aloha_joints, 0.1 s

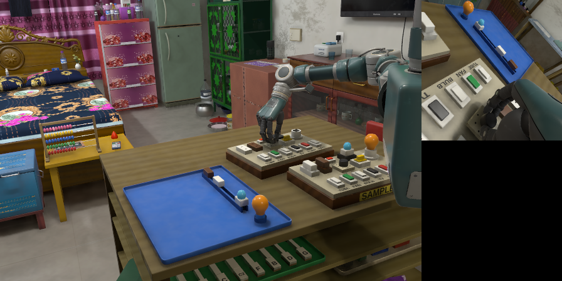R joints 79 90 -88 73 130 -76 -87, 415 -522 77, 1 0 -100, 47 89 0, 18, tips 15 30 124, 24 62 125, 7 64 125, -10 43 56, -22 42 51. Torso joints 597. Base. Camera 190 749 528, 32 -89 -33, -95 -32 -6
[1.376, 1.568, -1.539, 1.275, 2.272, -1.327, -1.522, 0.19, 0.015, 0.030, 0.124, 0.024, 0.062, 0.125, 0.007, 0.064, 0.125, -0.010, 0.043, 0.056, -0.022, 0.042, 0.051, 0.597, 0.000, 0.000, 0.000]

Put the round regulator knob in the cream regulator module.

[1.367, 1.567, -1.544, 1.273, 2.279, -1.315, -1.532, 0.03, 0.016, 0.038, 0.122, 0.023, 0.057, 0.124, 0.006, 0.059, 0.123, -0.010, 0.044, 0.056, -0.021, 0.041, 0.051, 0.597, 0.000, 0.000, 0.000]
